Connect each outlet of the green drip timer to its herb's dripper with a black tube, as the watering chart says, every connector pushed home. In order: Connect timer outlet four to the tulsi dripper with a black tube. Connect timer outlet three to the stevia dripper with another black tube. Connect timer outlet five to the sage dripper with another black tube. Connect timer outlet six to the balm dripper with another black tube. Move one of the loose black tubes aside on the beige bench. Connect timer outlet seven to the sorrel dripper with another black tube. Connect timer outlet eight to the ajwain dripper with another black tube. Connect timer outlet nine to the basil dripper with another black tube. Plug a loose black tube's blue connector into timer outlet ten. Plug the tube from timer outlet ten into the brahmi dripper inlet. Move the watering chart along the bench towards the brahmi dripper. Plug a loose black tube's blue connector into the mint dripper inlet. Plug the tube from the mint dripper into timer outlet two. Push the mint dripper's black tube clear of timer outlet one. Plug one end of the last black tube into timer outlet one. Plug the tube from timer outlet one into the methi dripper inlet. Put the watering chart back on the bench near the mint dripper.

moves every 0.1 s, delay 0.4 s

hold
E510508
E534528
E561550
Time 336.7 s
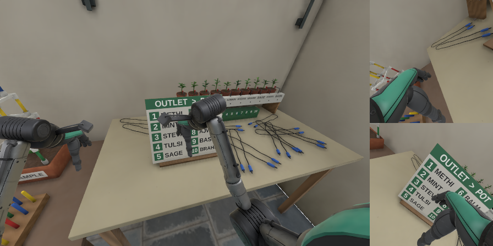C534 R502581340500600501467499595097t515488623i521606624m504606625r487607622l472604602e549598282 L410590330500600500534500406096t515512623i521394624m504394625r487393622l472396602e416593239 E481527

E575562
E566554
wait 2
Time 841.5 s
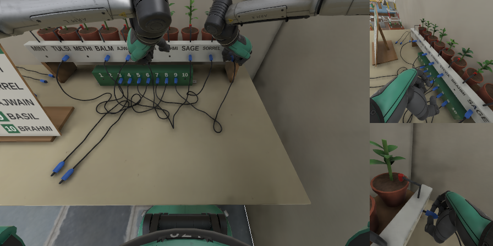C555 R548569376504593537600493506003t518534606i518557608m506546563r490544556l478542551e573505293 L477547353531572562595482475014t517474606i517432608m506457574r490460566l479461559e409515288 E500543

R498499508
R497498508
R497498510
R497499511
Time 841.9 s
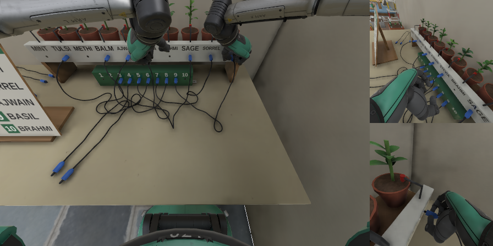C555 R548569377505593536600493506001t518535606i518557608m506545563r490543557l478542551e571506294 L477547353531572562595482475014t517474606i517432608m506457574r490460566l479461559e409515288 E500543

R497499510
hold
hold
hold
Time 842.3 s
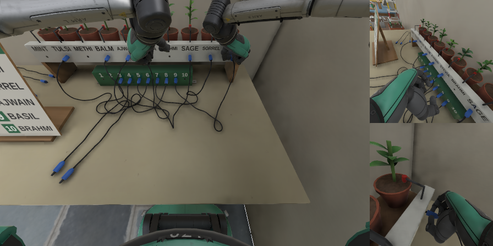C555 R547569379505593536600493505000t516535606i518557609m506545563r490543556l478542551e570507295 L477546353530572562595482475014t517474606i517432608m506457574r490460566l479461559e408515288 E500543

hold
R498498504
R499499501
R500499499500499500500
R501499497
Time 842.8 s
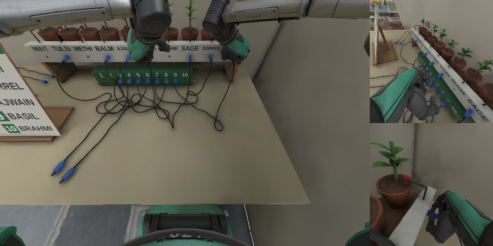C555 R547569380505593536600493505000t516536606i518557609m506545563r490543556l478542551e569507295 L477546353530572562595482475014t517474606i517432608m506457574r490460566l479461559e408515288 E500543

hold
hold
Rt502520487i505480485
Rt501517490i504483488m500501499r500501499
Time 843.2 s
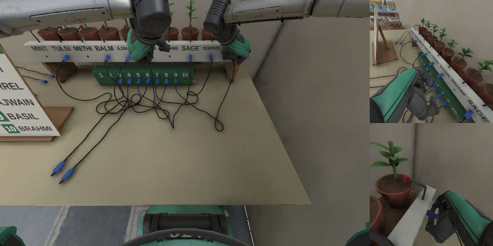C555 R548569378504593537600493506001t518535606i518557609m506545563r490543556l478542551e571506294 L477547353531572562595482475014t517474606i517432608m506457574r490460566l479461559e409515287 E500543

Rt501514492i503486491
Rt500505498i501495498m500499500r499500500
Rt500499500i501500500m500499501r500499500
Ri500501500
Rt501498499i500501499
Rt500498499i499502499
Rt500494500i499507499m500500502r500500502l500499501
Rt499490501i499510499m500499506r500499504
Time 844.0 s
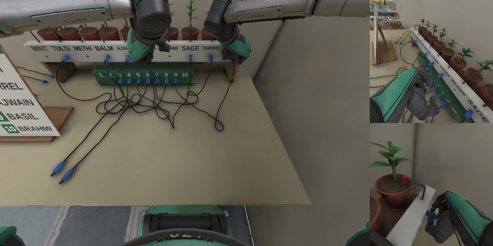C555 R548569378504593536600493506004t518533607i519559609m506544563r490543556l478542551e571506294 L477547353531572562595482475014t517474606i517432608m506457574r490460566l479461559e409515287 E500543

Rt499493501i499507499m500500506l501498505
Rt499499500m500500506r500498506l500499503
Rm500500505r500500504l500499503
R500497499m500500504r500500504l500499505
R500493497m500500503r500500502l501499504
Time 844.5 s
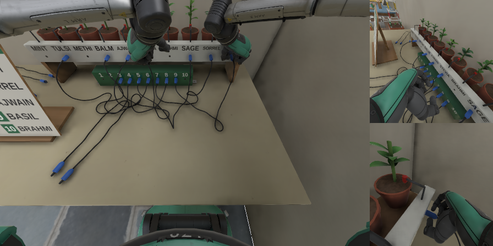C555 R548569378504593536600493506013t518527606i518565608m506544565r490542557l478541552e571506294 L477547353531572562595482475014t517474606i517432608m506457574r490460566l479461559e409515287 E500543

R499488495r500499503
R499485494
R499483493l500500501 L499498499
R497480493499499501500 L498497498
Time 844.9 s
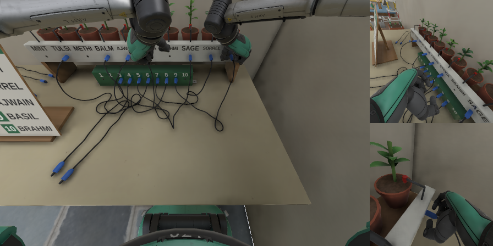C555 R548569378504593536600493506015t517526606i517568607m506544573r490541563l478539556e571506294 L477547353531572562595482475014t517474606i517432608m506457574r490460566l479461559e409515287 E500543

R494476493498496502500 L494492496
R490471493497494503500 L490488493500501500500
R484469492495490504500 L487483490
R480469492495486505500 L485481489500501499500
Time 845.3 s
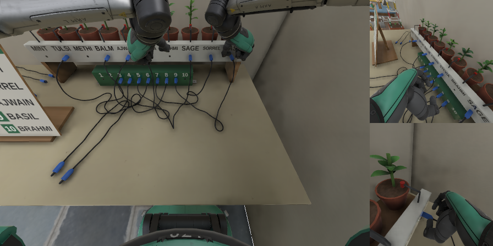C555 R547563376504593537600493506015t517526606i517568607m506544574r490540566l479539559e573503292 L477547353531572562595482475014t517474606i517432608m506457574r490460566l479461559e409515287 E500543

R479475493495483506500 L485481490500502499500
R479482494495482506500e507490492 L486483491501502499500
R480488495495483506500e505494495 L488484491
R481491496496483506500 L489485491500501499500
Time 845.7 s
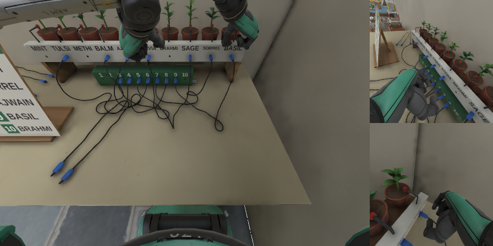C555 R543552373497595532599498515015t517526606i517568607m506544574r490540566l479539560e575498289 L473542350531572562595482474014t517474606i517432608m506457574r490460566l479461559e405514285 E500543

R481496496496483506500 L489487492500502499500
R481497496496482506500 L489486493
R481499496495482506500 L489486493500501499500
R482500496495483505500 L490487492500501499500
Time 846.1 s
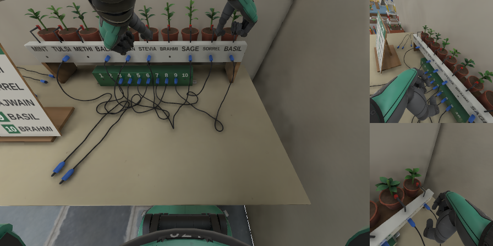C555 R534544370482596522592508538015t517526606i517568607m506544574r490540566l479539560e577494287 L468535346534571562594480472014t517474606i517432608m506457574r490460566l479461559e399512280 E500543

R482501496495483505500 L490488492500502499500
R482502496495483505500 L489487492
R482503495496483505500 L489487492500501499500
R482504494495482505500 L489486492501501499500
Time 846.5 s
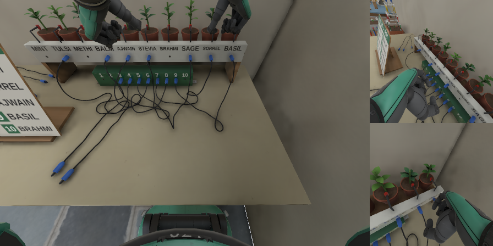C555 R525543368470595509578519559015t517526606i517568607m506544574r490540566l479539560e580496287 L463529343536570561593479470014t517474606i517432608m506457574r490460566l479461559e394511275 E500543

R482505493495482504500 L489486492501502499500
R482505492495483504500 L489486492
R481505490495483504500 L488485491500501499500
R482505488495483504500 L487484490500501499500
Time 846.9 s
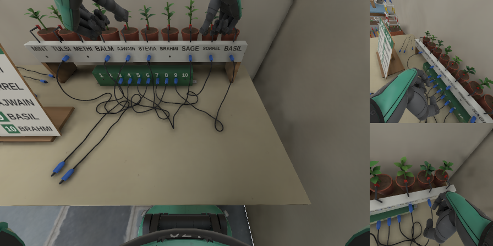C555 R517544365463593494560529575015t517526606i517568607m506544574r490540566l479539560e580499288 L459524339538570561592478468014t517474606i517432608m506457574r490460566l479461559e390511271 E500543

R482503484495483504500 L486482490500502499500
R484502480495484504500 L485481489
R488500481496488504500 L487483490500501499500
R493499484498493503500 L490487493
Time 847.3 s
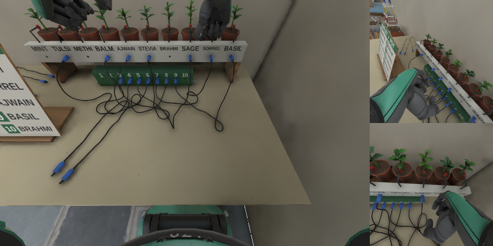C555 R509546361462589476537538585015t517526606i517568607m506544574r490540566l479539560e579502290 L454518336540569561591477466014t517474606i517432608m506457574r490460566l479461559e386511266 E500543

R496499491499496502500 L495493496
R499499497
L500500500
hold
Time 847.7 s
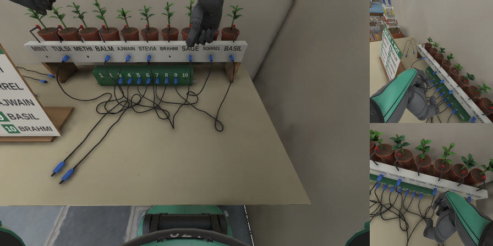C555 R503547353464585462516546587015t517526606i517568607m506544574r490540566l479539560e579505291 L448511331542568560590476464014t517474606i517432608m506457574r490460566l479461559e383510261 E500543

hold
hold
hold
hold
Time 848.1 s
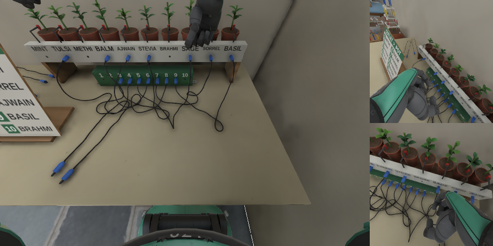C555 R502547351464584460512547587015t517526606i517568607m506544574r490540566l479539560e580506291 L447509330542568560590476464014t517474606i517432608m506457574r490460566l479461559e382510259 E500543

hold
B500502500
B499509500
B497519500
R497499499 B496530500
B495539500
B494546500
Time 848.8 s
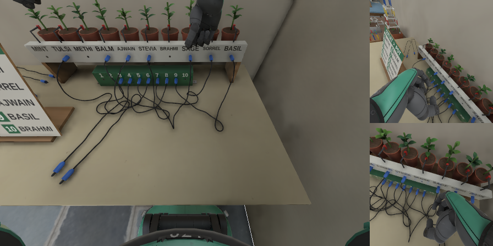C555 R502547351464584460512547587015t517526606i517568607m506544574r490540566l479539560e580506291 L447509330542568560590476464014t517474606i517432608m506457574r490460566l479461559e382510259 E500543

B493550500
B493553500
B493555500
B493554500
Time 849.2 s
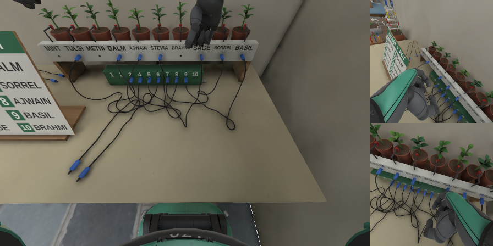C555 R502547351464584460512547587015t517526606i517568607m506544574r490540566l479539560e582506291 L447509330542568560590476464014t517474606i517432608m506457574r490460566l479461559e385510260 E500543

B493551500
B494545500
B495538500
B496529500
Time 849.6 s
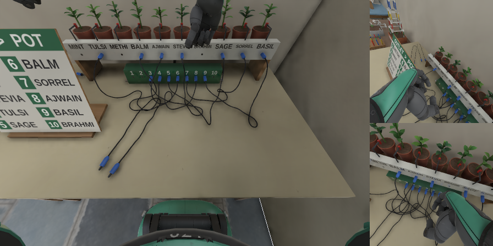C555 R502547351464584460512547587015t517526606i517568607m506544574r490540566l479539560e583506291 L447509330542568560590476464014t517474606i517432608m506457574r490460566l479461559e385510260 E500543

B498520500
hold
hold
hold
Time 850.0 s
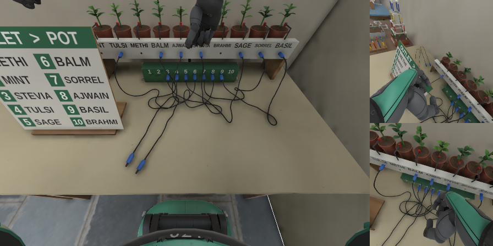C555 R502547351464584460512547588015t517526606i517568607m506544574r490540566l479539560e582506291 L447509330543568560590476464014t517474606i517432608m506457574r490460566l479461559e385510260 E500543

hold
hold
hold
hold
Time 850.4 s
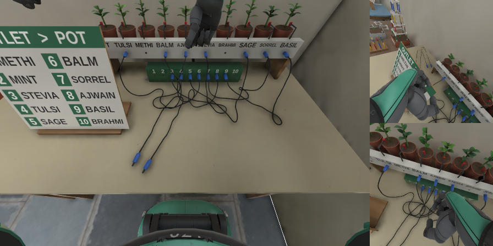C555 R502547351464584460512547587015t517526606i517568607m506544574r490540566l479539560e580506291 L447509330543568560590476464014t517474606i517432608m506457574r490460566l479461559e382510259 E500543

hold
R499504495500498501500 L499498499
R495510488501495501500 L496497499
R489516479502491502500 L492496498
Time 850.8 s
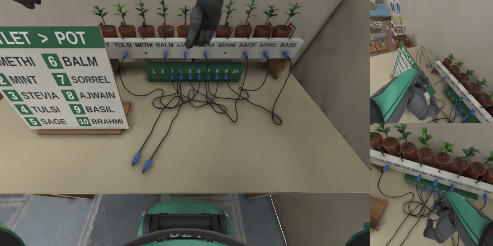C555 R502547351464584460512547587015t517526606i517568607m506544574r490540566l479539560e580506291 L447509330543568560590476464014t517474606i517432608m506457574r490460566l479461559e383510260 E500543

R485519471503487503500 L490495497
R485518468504484504500 L490494496500500499500
R486515468505483504500 L492494496
R486513470505483504500 L493494497
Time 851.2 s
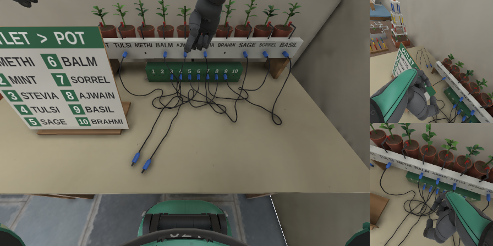C555 R501550348465584459507546588015t517526606i517568607m506544574r490540566l479539560e581507291 L446509330542568560590476464014t517474606i517432608m506457574r490460566l479461559e382510259 E500543

R486511471505484505500 L492495497
R486510472504484506500 L492495497500500499500
R487509472504484506500e507508498 L493495497
R487509473504483506500e507509498 L494494498
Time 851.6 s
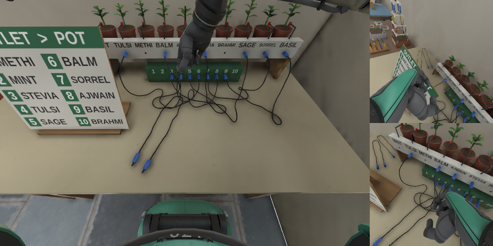C555 R494557335470585457484540590015t517526606i517568607m506544574r490540566l479539560e587511290 L442506329543568560590475464014t517474606i517432608m506457574r490460566l479461559e380511256 E500543

R487509473504484507500e505510499 L494495498501500500500
R487510474503484507500 L494495498
R488511474503484507500 L494495498500501499500
R488511475503484508500 L494494498
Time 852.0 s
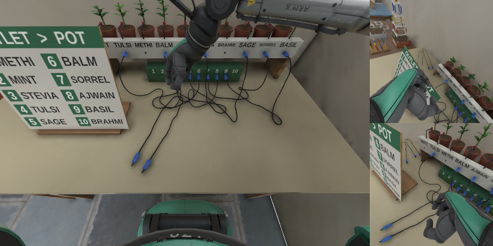C555 R489561323474586456460532586015t517526606i517568607m506544574r490540566l479539560e590515289 L439504328544567560589474464014t517474606i517432608m506457574r490460566l479461559e379511254 E500543

R488513474503484508500 L494494498
R487515474502484508500 L493494498
R487518474502485508500 L493494498501500499500
R487522474502485509500 L492493499
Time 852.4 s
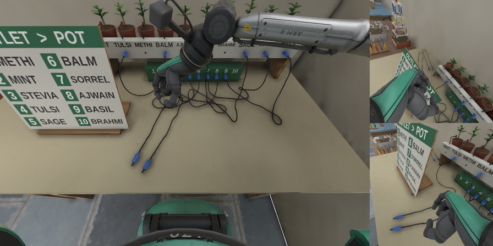C555 R484566312476585454438523575015t517526606i517568607m506544574r490540566l479539560e592520289 L436502327545566560589474463014t517474606i517432608m506457574r490460566l479461559e379512252 E500543

R488527474501485509500e497523501 L492493500
R489532475501486508500 L492492501
R490535478501489508500 L492493501
R492529484501493506500 L494494501
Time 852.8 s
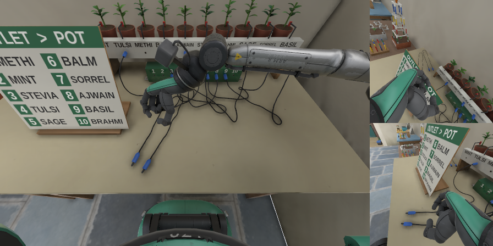C555 R478573300478584451420513559015t517526606i517568607m506544574r490540566l479539560e592528289 L434500326546566560589473462014t517474606i517432608m506457574r490460566l479461559e378512251 E500543

R496520490500496503500 L496496501
R499509496
R500503499500500501500
hold
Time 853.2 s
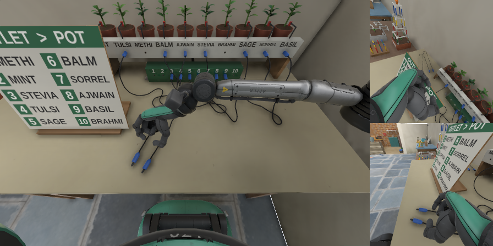C555 R474586290477582448409502542015t517526606i517568607m506544574r490540566l479539560e590538289 L430496326546566560589473462014t517474606i517432608m506457574r490460566l479461559e377512250 E500543

hold
R499507491
R497516482500499499500
R496520477
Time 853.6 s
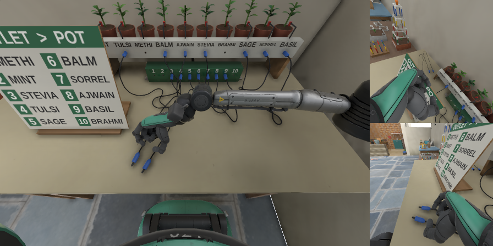C555 R473590288477582447408500540015t517526606i517568607m506544574r490540566l479539560e589542289 L429496327546566560589473462014t517474606i517432608m506457574r490460566l479461559e377512250 E500543

R497518479500499500500
R500514486
R502510494
R503507499
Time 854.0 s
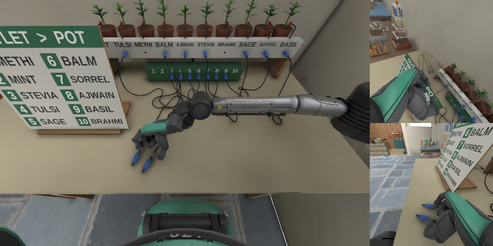C555 R472594284478582447408500539015t517526606i517568607m506544574r490540566l479539560e589544289 L429496327546566560589473462014t517474606i517432608m506457574r490460566l479461559e377512250 E500543

R503505499
R503505499
R503504499
R502504499
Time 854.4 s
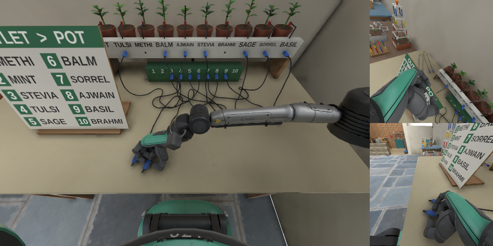C555 R472599279478582447408500539015t517526606i517568607m506544574r490540566l479539560e589546288 L429496327546566560589473462014t517474606i517432608m506457574r490460566l479461559e377512250 E500543

R501504499
R501504499
hold
hold
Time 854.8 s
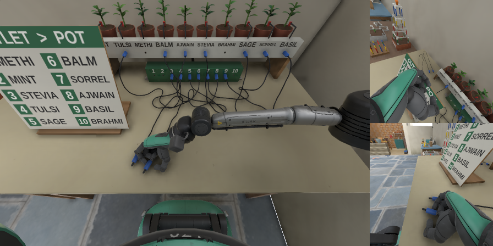C555 R473601279478582447408500539015t517526606i517568607m506544574r490540566l479539560e590547288 L429496327546565560589473462014t517474606i517432608m506457574r490460566l479461559e377512250 E500543

Rr499500500
Rt501505500i501495500
hold
hold
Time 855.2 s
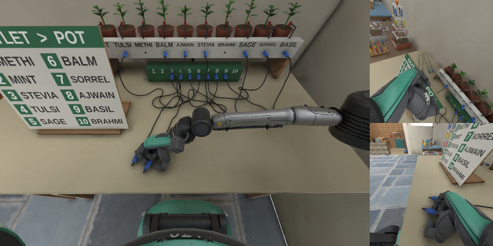C555 R473602279478582448408500539015t517526606i517568607m506544574r490540566l479539560e590547288 L429496327546565560589473462014t517474606i517432608m506457574r490460566l479461559e377512250 E500543

Rt500502500i500495500
hold
Rt499501500i500495500
Rt500502500i501495500
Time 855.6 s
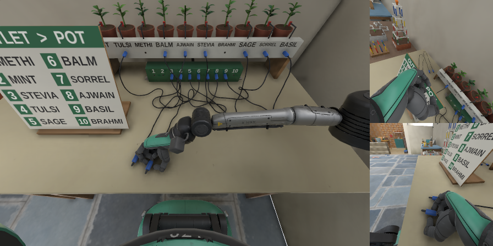C555 R473602279478583448408500539009t518530606i518564608m506544574r490540566l479539560e590547288 L429496327546566560589473462014t517474606i517432608m506457574r490460566l479461559e377512250 E500543

Rt500503500i500499500
Rt500501499i500498499
Rt501507496i501493496m500500498r500501498l500501498
Rt501511494i502488494m500500497r501500497
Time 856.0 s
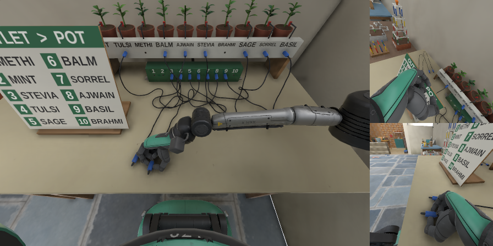C555 R473602279478583448408500539005t517532607i518560608m506544574r490540566l479539560e590547288 L429496327546565560589473462014t517474606i517432608m506457574r490460566l479461559e377512250 E500543

Rt502512494i503488493m500500497l501500497
R501502499t501512494i502488494m500500497r500500497l501500498
Rm500500497r500500497l500500498
R501502499499500500500m500500497l500500498
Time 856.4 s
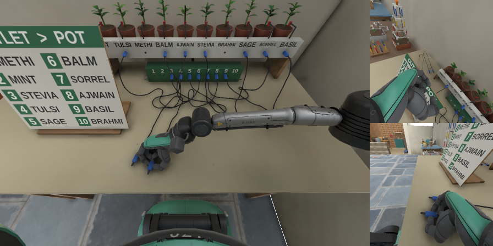C555 R473602279478583448408500539003t518533606i518558607m507544573r490540565l479540559e590547288 L429496327546565560589473462014t517474606i517432608m506457574r490460566l479461559e377512250 E500543

Rt501513493m500500497r500500497l500500498
hold
Ri502488494m500500497r500500497l500501498
R501501499
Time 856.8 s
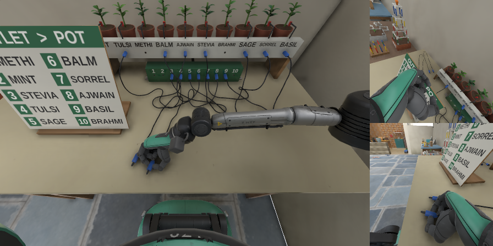C555 R473602279478582448408500538002t518534606i519557607m507544569r490540561l479540556e590547288 L429496327546565560589473462014t517474606i517432608m506457574r490460566l479461559e378512250 E500543

Rm500500497r500501498l500501498
R500500499
R500498500
R501493500i495490495m500501499r499501499l500501499
